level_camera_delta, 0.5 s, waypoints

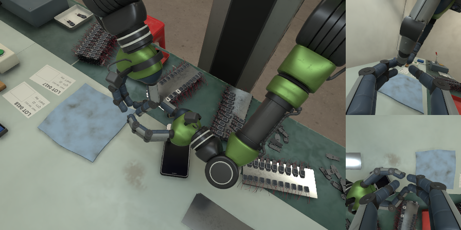R -50 436 300, -14 97 -21, -89 -3 45, 15, tips 0 -17 145, 12 16 146, -12 15 147. L -43 464 301, -97 -14 20, 21 -12 97, 21, tips 0 19 145, 12 -19 147, -12 -19 147. Camera 621, 7 84 54, 100 -9 0

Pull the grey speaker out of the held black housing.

R500482500500500500501t500500500i500500500m500500500 L506505486500496498501t500500500i500500500m500500500
